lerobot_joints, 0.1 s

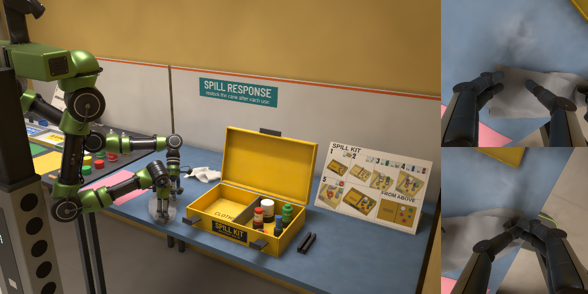R joints 31 -23 127 33 -81 124, 341 -307 863, 0 0 -100, -89 -45 0, 0, tips 0 3 142, 12 13 146, -12 16 145. L joints -44 43 44 37 -96 77, 478 -247 871, 2 1 -100, -85 -53 -3, 34, tips 0 26 145, 12 -25 147, -12 -25 147. Torso joints 657. Base. Camera -720 -1280 1736, 78 51 -38, 54 -84 -1
{"right_j1.pos": 30.8, "right_j2.pos": -23.2, "right_j3.pos": 127.4, "right_j4.pos": 33.4, "right_j5.pos": -81.4, "right_j6.pos": 124.1, "right_grip.pos": 0, "right_thumb_x.pos": 0.0, "right_thumb_y.pos": 3.2, "right_thumb_z.pos": 142.2, "right_index_x.pos": 11.5, "right_index_y.pos": 13.3, "right_index_z.pos": 145.8, "right_middle_x.pos": -11.5, "right_middle_y.pos": 15.6, "right_middle_z.pos": 145.3, "left_j1.pos": -43.8, "left_j2.pos": 43.4, "left_j3.pos": 43.6, "left_j4.pos": 37.4, "left_j5.pos": -96.2, "left_j6.pos": 76.8, "left_grip.pos": 27, "left_thumb_x.pos": 0.0, "left_thumb_y.pos": 26.1, "left_thumb_z.pos": 145.4, "left_index_x.pos": 11.5, "left_index_y.pos": -24.8, "left_index_z.pos": 146.5, "left_middle_x.pos": -11.5, "left_middle_y.pos": -24.8, "left_middle_z.pos": 146.7, "t1.pos": 657.1, "forward.pos": 0.0, "left.pos": 0.0, "turn_left.pos": 0.0}

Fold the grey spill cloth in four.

{"right_j1.pos": 30.7, "right_j2.pos": -23.2, "right_j3.pos": 127.3, "right_j4.pos": 33.3, "right_j5.pos": -81.3, "right_j6.pos": 124.1, "right_grip.pos": 0, "right_thumb_x.pos": 0.0, "right_thumb_y.pos": 16.3, "right_thumb_z.pos": 133.9, "right_index_x.pos": 11.5, "right_index_y.pos": -1.1, "right_index_z.pos": 139.8, "right_middle_x.pos": -11.5, "right_middle_y.pos": 3.9, "right_middle_z.pos": 141.1, "left_j1.pos": -43.7, "left_j2.pos": 43.8, "left_j3.pos": 41.4, "left_j4.pos": 37.3, "left_j5.pos": -94.8, "left_j6.pos": 75.7, "left_grip.pos": 27, "left_thumb_x.pos": 0.0, "left_thumb_y.pos": 26.2, "left_thumb_z.pos": 145.3, "left_index_x.pos": 11.5, "left_index_y.pos": -24.9, "left_index_z.pos": 146.5, "left_middle_x.pos": -11.5, "left_middle_y.pos": -24.7, "left_middle_z.pos": 146.6, "t1.pos": 657.1, "forward.pos": 0.0, "left.pos": 0.0, "turn_left.pos": 0.0}
